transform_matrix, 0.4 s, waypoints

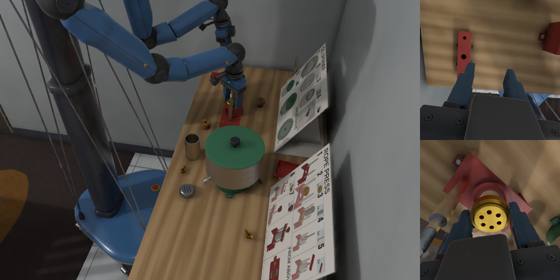R 479 152 130, 0 0 -100, 79 -62 0, 57. L 416 399 202, 20 -2 -98, -8 -100 0, 45. Base. Camera 619 -1009 1083, -14 69 -71, 98 20 0
right matrix: 0.618 0.786 0.001 0.479 0.786 -0.618 0.000 0.152 0.001 0.001 -1.000 0.130; gripper: 0.057
left matrix: 0.976 -0.084 0.199 0.416 -0.082 -0.996 -0.016 0.399 0.200 -0.001 -0.980 0.202; gripper: 0.045
base: 0.000 0.000 0.000

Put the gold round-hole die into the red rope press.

right matrix: 0.618 0.786 0.004 0.479 0.786 -0.618 0.003 0.152 0.005 0.001 -1.000 0.100; gripper: 0.047
left matrix: 0.976 -0.084 0.199 0.416 -0.082 -0.996 -0.017 0.399 0.200 0.000 -0.980 0.202
